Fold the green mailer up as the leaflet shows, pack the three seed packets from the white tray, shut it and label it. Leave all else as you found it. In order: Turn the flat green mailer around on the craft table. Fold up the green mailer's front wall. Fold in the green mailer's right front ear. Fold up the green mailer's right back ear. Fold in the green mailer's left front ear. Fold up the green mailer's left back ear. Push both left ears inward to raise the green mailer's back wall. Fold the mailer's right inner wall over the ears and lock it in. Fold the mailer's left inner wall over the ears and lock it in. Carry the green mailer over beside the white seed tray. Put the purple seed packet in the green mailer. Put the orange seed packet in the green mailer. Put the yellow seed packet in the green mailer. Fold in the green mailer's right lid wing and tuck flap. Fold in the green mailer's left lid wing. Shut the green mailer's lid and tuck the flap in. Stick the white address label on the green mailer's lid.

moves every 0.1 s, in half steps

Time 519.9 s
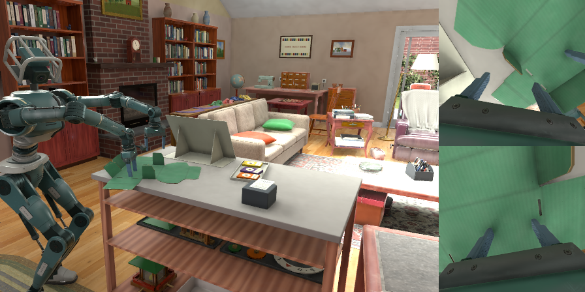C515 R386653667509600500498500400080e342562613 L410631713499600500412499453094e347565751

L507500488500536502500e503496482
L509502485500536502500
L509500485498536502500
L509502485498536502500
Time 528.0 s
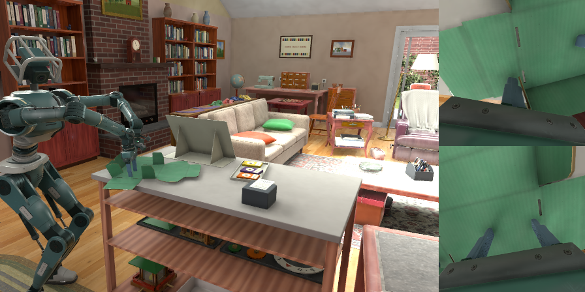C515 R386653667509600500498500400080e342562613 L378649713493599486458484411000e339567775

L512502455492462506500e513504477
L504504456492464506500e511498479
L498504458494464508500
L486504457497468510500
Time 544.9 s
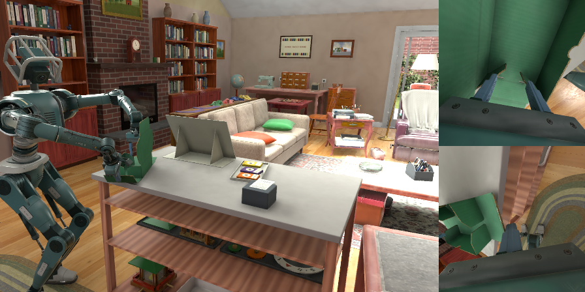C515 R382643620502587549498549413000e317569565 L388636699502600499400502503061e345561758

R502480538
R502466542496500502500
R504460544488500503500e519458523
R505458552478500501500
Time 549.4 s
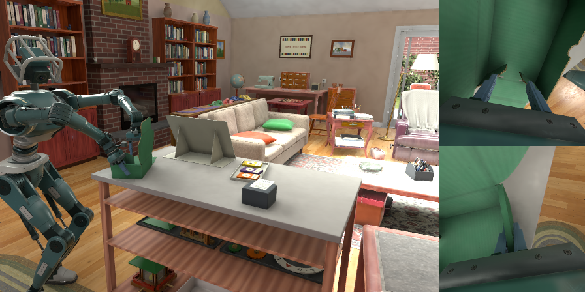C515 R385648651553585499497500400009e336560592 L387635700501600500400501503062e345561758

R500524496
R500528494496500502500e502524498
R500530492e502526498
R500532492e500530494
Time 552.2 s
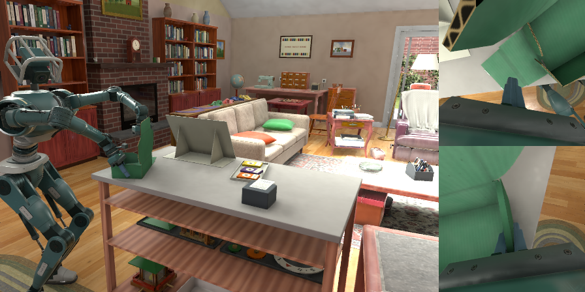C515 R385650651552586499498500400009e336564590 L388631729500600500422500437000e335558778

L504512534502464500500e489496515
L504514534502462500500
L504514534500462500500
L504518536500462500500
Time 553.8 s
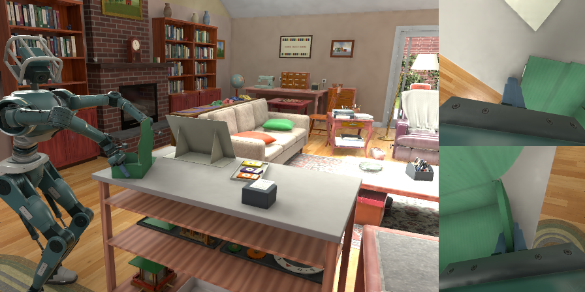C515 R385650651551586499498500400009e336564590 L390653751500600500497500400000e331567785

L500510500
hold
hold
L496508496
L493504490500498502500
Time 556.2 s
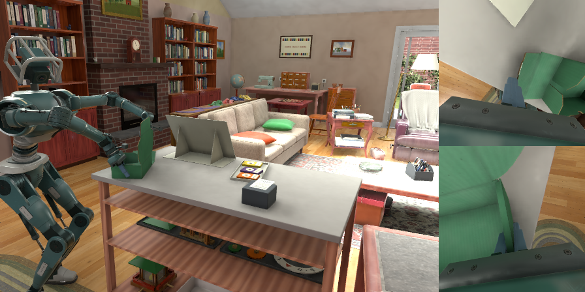C515 R385650650551586498497500400009e336564590 L389643745500594467499467406000e325568792

L498500462464502502500
L500506460472500502500e500516500
L500502464480500501500
L500490466
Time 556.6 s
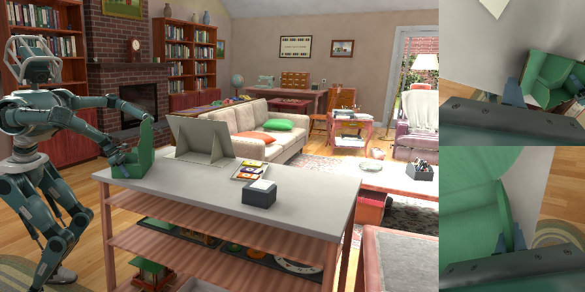C515 R385650650551586499498500400009e336564590 L389643738499587451499451413000e324572793

L500478464
L500464460504500500500
L500456458512500499500
L499456454522502499500
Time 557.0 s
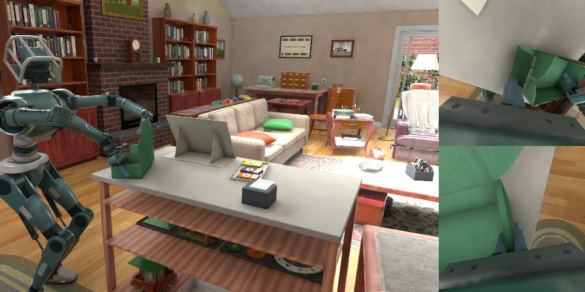C515 R385650650551586499498500400009e336564590 L389635730499590456499456410000e326569791

L501460452528500498520
L504472460526500493500
L504482470521500485500e511460479
R502512504500500494500 L507488476521498477500
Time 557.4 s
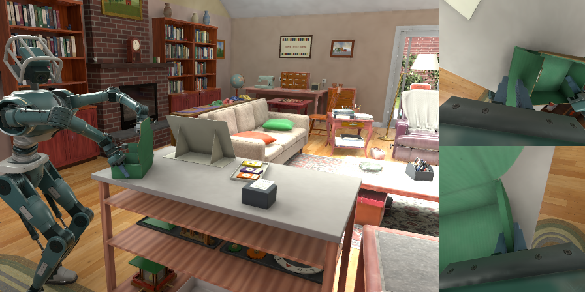C515 R385650650551586498497500400009e336564590 L389630723505595470497470405017e331560785

L507488474523496475525
L507490476523496473500
L505492478520496471535
L505494478520496471500
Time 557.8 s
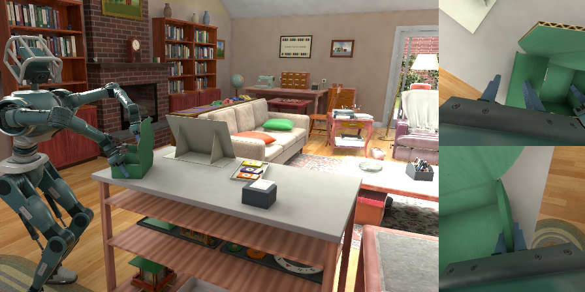C515 R385650650551586498497500400009e336564590 L389627717527595488495489401051e332553781

L505498476518494471523
L502508466514494471500
L502518458511496473500e525490453
L502526458507498484500
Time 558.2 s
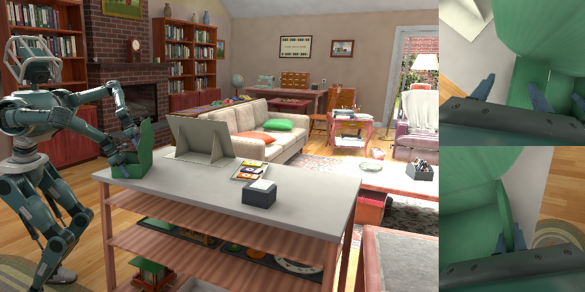C515 R385650650551586498497500400009e336564590 L389628710544590497497498400069e336549774

R502512504 L502526464504498494500
L501520480
L502508492
hold
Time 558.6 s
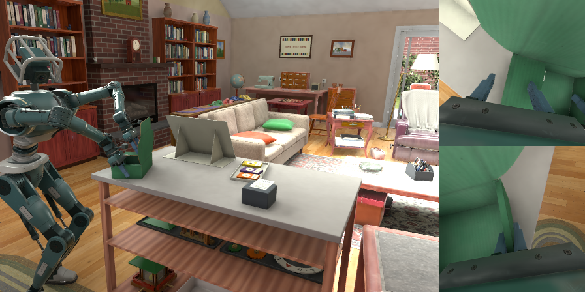C515 R385650650551586498497500400009e336564590 L389631705547588499498500400069e339550768

hold
hold
L506516492500500500496
L511530485500500500488
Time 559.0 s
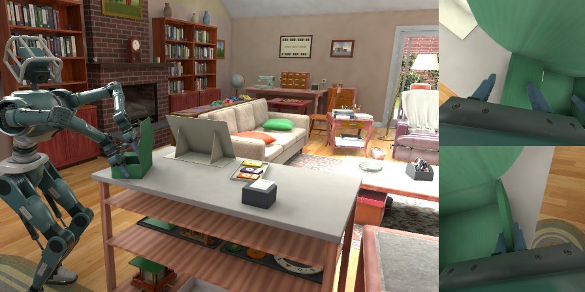C515 R385650650551586498497500400009e336564590 L390632705547588499498500400066e339551768

L509536489500500498500
L506534500500500496490
L502534504500500494500
L502534506502500494491e506514494
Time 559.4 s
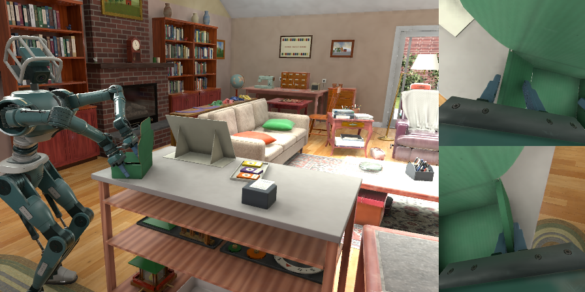C515 R385650651551586498497500400009e336564590 L391640704550587499498499400043e341556766

L500536508502500494500
L501536510500500494493
L500534508
L500528508500500498491e500528508
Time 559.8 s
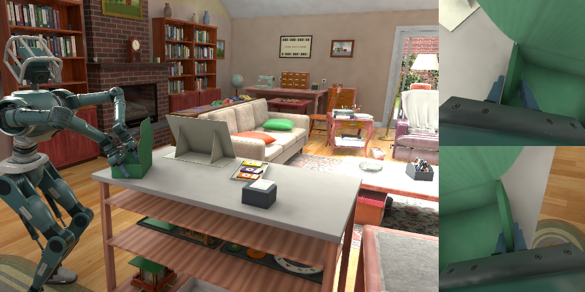C515 R385650651551586499498500400009e336564590 L391646705553585498498499400029e342559766

L503518510
L501512514502500502490
L501510516504498502490
L501508520504498502490
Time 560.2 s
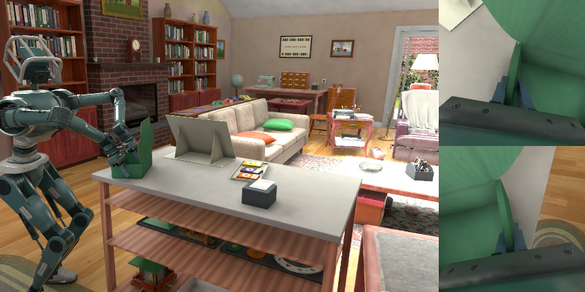C515 R385650651551586499498500400009e336564590 L391646706554584496497497400020e341562768

L501506518506498502490
L503504514506498502490
L503504510506498502492
L502506508506498502494
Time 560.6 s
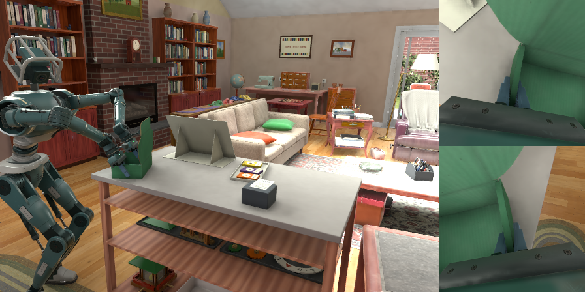C515 R385650651551586499498500400009e336564590 L391646708554584497498498400010e341561770

L502506506504498502495
L502504504502498502495
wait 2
L502514504502498502508
L502522502
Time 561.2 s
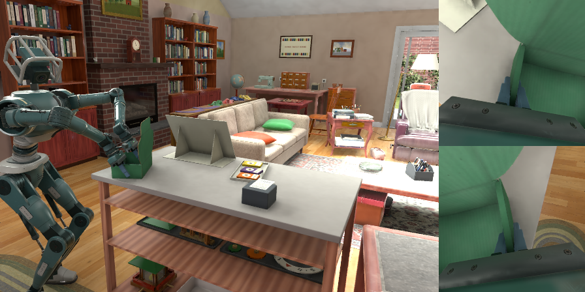C515 R385650651551586499498500400009e336564590 L391646708553585498498499400009e341561769

L502528504
L502530506502498500500
L502530508504498500500
L503528510e502522500
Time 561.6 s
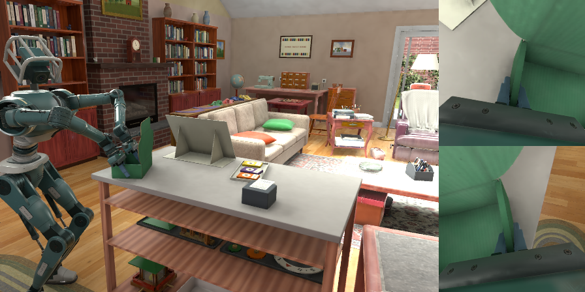C515 R385650651551586499498500400009e336564590 L391649708553585499497500400010e341563769

L503530510504498500500e502528500
L503532512e500530504
L503532512504498500500e502526498
Le502520498
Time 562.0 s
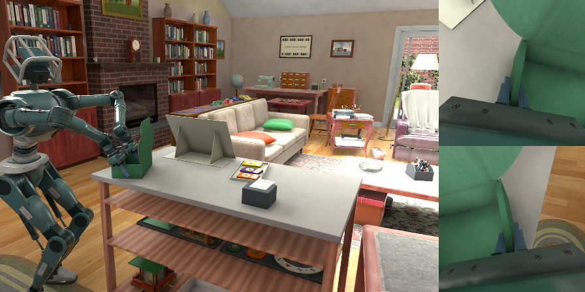C515 R385650651551586499498500400009e336564590 L391649708553585499497500400009e341565770

hold
hold
hold
R502510498 L502524508504498498490
R502508498 L502516506502498498500
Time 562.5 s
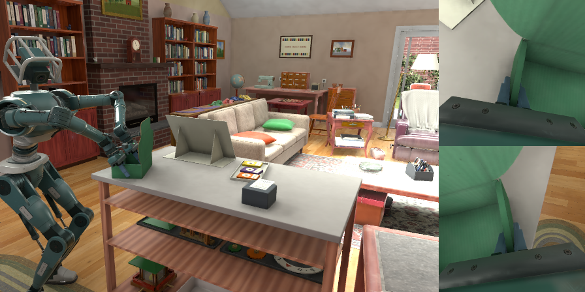C515 R385650651551586499498500400009e336564590 L391649708552585499497501400009e341566770

R502506498 L502510504500498498500
R502504498500498494500 L504504502
L504502502500498498500
R502502498 L504500502
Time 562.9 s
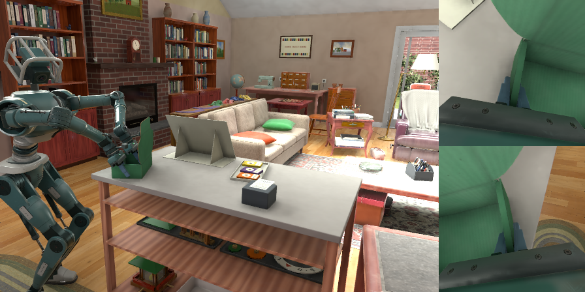C515 R385650651551586499498501400009e336564590 L391649708553585498497500400009e341566770

R502490500 L502490502
R502474500 L502474502
R502454500 L502454502
R500444500 L502444502e492464508
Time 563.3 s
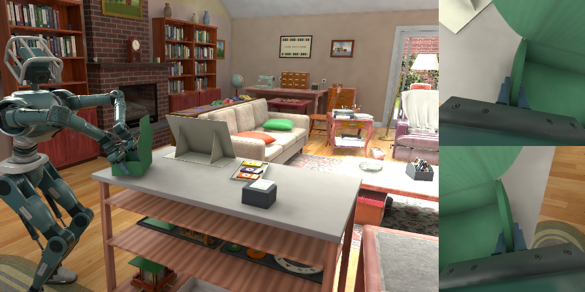C515 R385646651553585499498500400009e335562589 L391645708554584498497500400009e340563772

R500440500 L502442502e492460504
R500442500 L502442502
R500450500e490468495 L500450502
R500462500 L502462502
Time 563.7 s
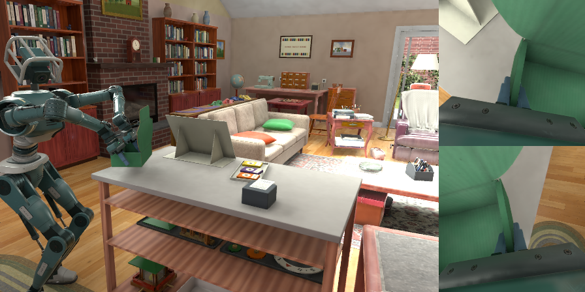C515 R385633651553585499498500400009e333554587 L391632708554584498497499400009e338556773

R500480500 L502480502
hold
R500500500
L500500502
hold
B498503502
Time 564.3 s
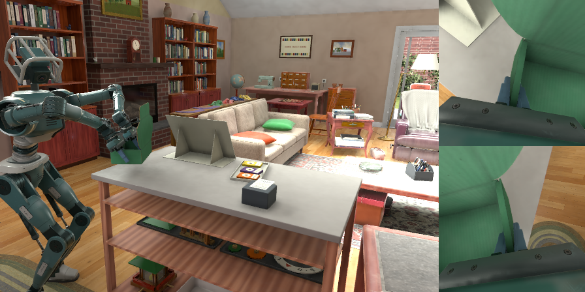C515 R385630651553585499498500400009e332553587 L391629708554584498497499400009e337555774

B495509507
L500500504 B491515512
B487521517
B484526521
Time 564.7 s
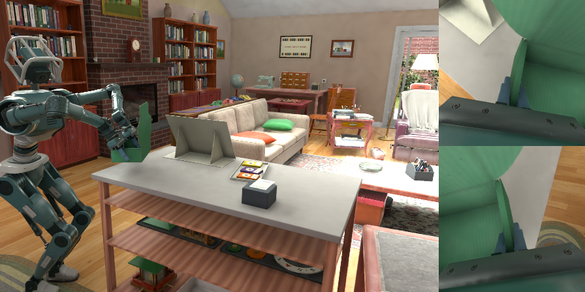C515 R384630659553585500500500400009e332553595 L388630715554584499500499400009e331555782

B481530524
B479532527
B478534528
B477535529
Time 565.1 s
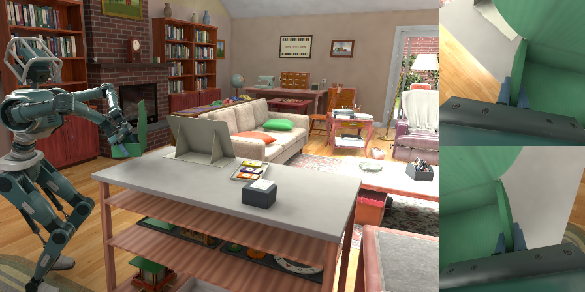C515 R376630685552585505509500400009e330553615 L375629742554584504508499400009e315555802

B477535529
B478534528
B480531526
B483527523
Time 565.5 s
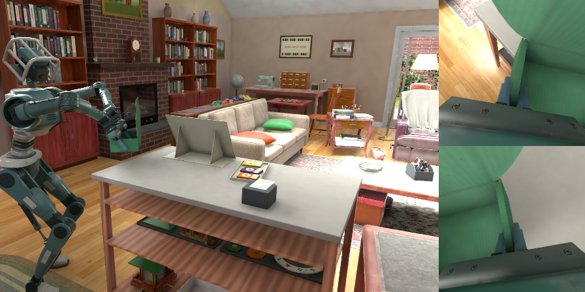C515 R367630707552585509516500401009e326553637 L362629764553584508516499401009e295555821

B486523519
B489519515
B492513511
B496506506
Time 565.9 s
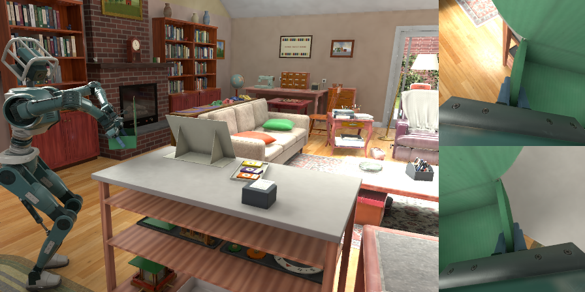C515 R360630724551585512522500402009e324553649 L351629780553584511521499402009e284555831

B500503503
B506504506
B513509513
B520515520
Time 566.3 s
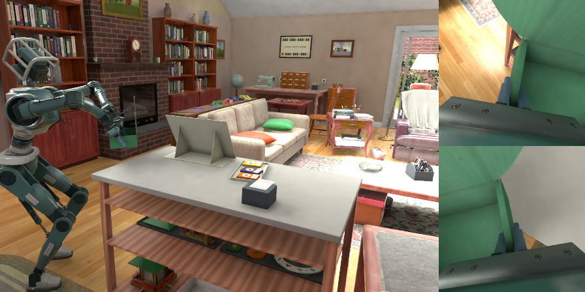C515 R361630728551585513524500403009e327553653 L352629785553584512523500403009e283555835

B525521526
B530525532
B534529537
B539533541
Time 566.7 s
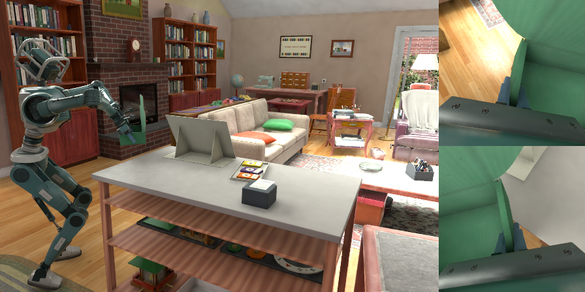C515 R370630753550585518533500406009e342553675 L356629809551584517532500405009e283555852

B542536545
B544537548
B546538550
B547540550
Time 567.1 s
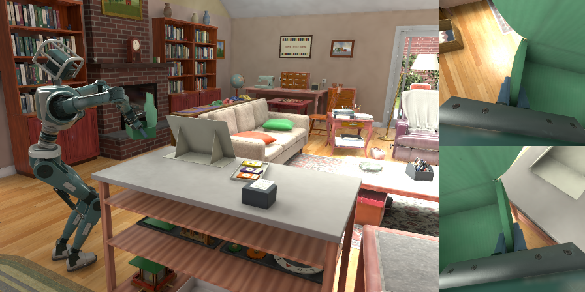C515 R379630793547585524546500411009e363553712 L357629845548584524545499411009e278555878

B547540551
B546539550
B544538548
R500498498 B542536545
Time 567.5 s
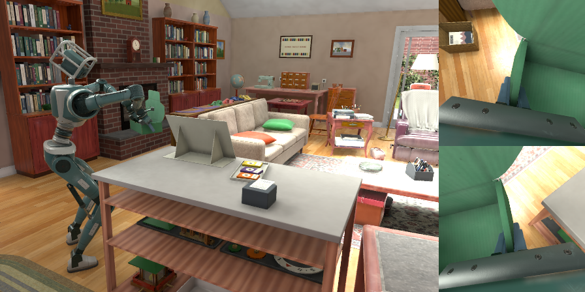C515 R382631836543585531558500419009e378553753 L352630885544584531558499418009e270555905

B539533542
B535529538
B531525533
B526521528
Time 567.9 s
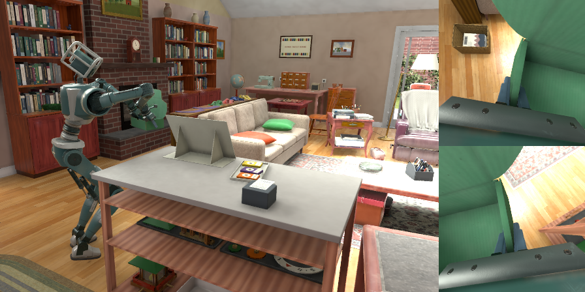C515 R380631866539585535567500425009e386553786 L346630911541584535566499425009e261555925

B520516522
B514511515
B508506508
B504502502
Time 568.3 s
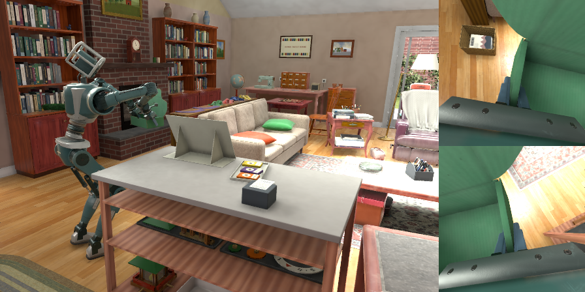C515 R378630883537585537571500430009e388553800 L341630926539584537570499429009e256555933

B508502498
B517504495
B528506492
B538508490
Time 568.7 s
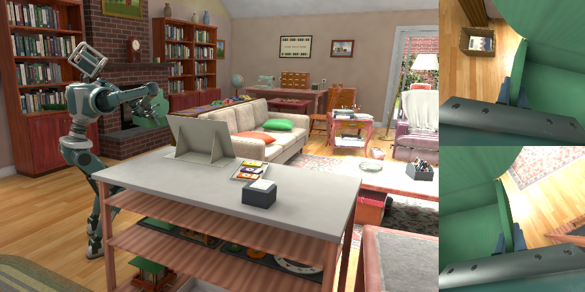C515 R383630887538585537570500429009e391553804 L346629930539584537569499428009e261555938

B546509488
B553511486
B559512485
B564513484
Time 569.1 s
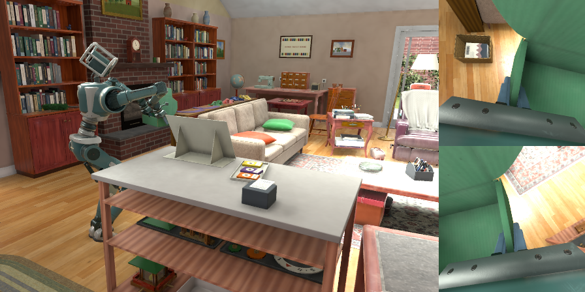C515 R399630900539585535567500426009e404553817 L364629945540584535567499425009e280555957

B567513482
B568514482
B567514482
B566513482
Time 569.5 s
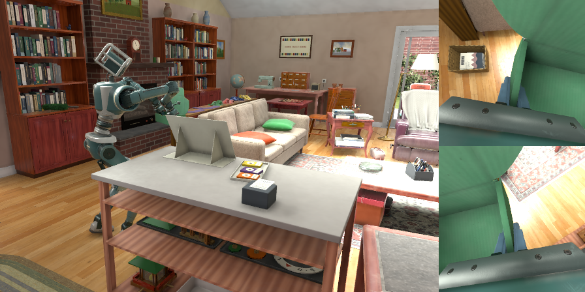C515 R418630915540585534564500423009e421553834 L385629962542584534563499422009e305555980

B563512483
B559512484
B553511486
B546510488
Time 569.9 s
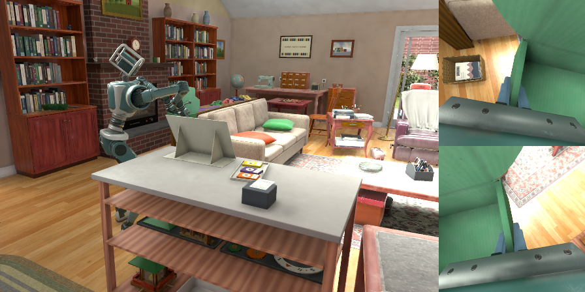C515 R441631931542585531559500419009e437553848 L411630980544584531559499419009e328555999

B538508490
B529506492
B519504495
B509502498
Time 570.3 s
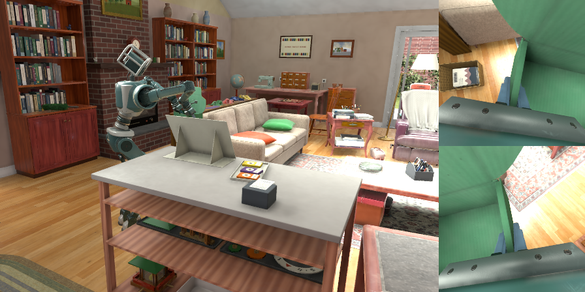C515 R452631938543585530557500418009e446553855 L423630987544584530557499418009e340555999

B506501496
B512501490
B523503481
B535504471
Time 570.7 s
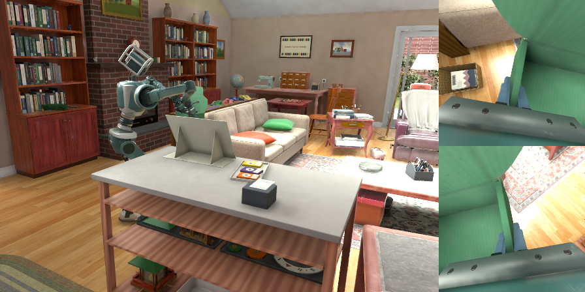C515 R457630938544585529555500416009e449553855 L429629988546584529554499416009e348555999

B546505463
B554506456
B560507451
B564507447
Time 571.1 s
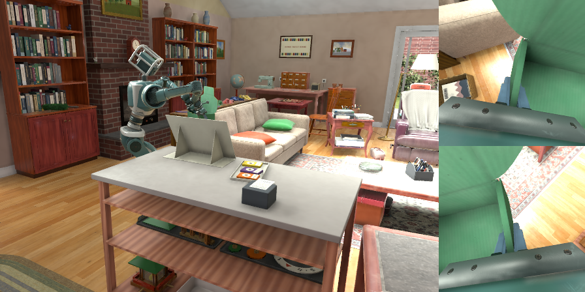C515 R480630935547585523544500410009e462553854 L459629988549584523543499410009e381555999

B567506446
B567506445
B565506447
B561506449
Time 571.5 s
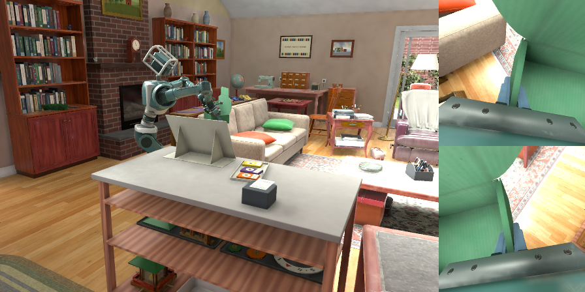C515 R509630928550585515529500404009e478553850 L497630983552584515528499404009e425555999

B556506454
B548505460
B539504468
B528503476
